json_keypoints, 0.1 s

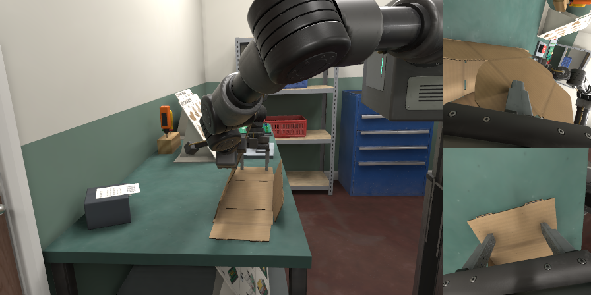R 493 -219 16, 0 18 -98, -100 -3 0, 85. L 502 141 163, 7 -85 -51, 3 -51 86, 0. Base. Camera 329 951 396, 24 -94 -24, -97 -23 -4
{"right": {"points": [493.4, -239.9, 134.3, 545.3, -217.3, 16.2, 440.8, -220.1, 16.1]}, "left": {"points": [493.9, 243.3, 225.0, 502.3, 135.6, 171.8, 501.7, 145.8, 154.7]}, "base": [0.0, 0.0, 0.000]}

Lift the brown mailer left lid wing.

{"right": {"points": [492.6, -241.2, 127.4, 544.5, -218.9, 9.3, 439.9, -221.7, 9.1]}, "left": {"points": [449.9, 234.0, 211.2, 457.0, 130.6, 150.0, 456.3, 142.1, 133.7]}, "base": [-0.1, 0.0, 0.000]}
